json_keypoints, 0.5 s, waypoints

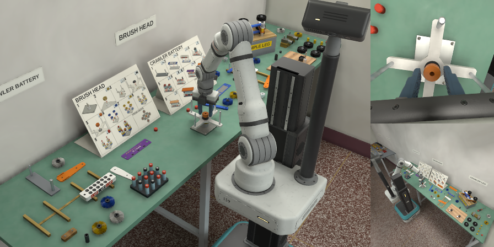R -187 -405 79, -8 -2 -100, -24 97 0, 40. Base. Camera 1220 591 1239, -64 -51 -58, -62 78 0
{"arm": {"points": [-176.5, -402.6, 198.9, -179.3, -434.1, 79.4, -193.8, -376.2, 79.3]}, "base": [0.0, 0.0, 0.000]}

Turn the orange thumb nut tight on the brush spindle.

{"arm": {"points": [-185.6, -406.3, 197.8, -178.8, -435.6, 77.8, -193.7, -377.8, 77.7]}, "base": [0.1, 0.0, 0.000]}
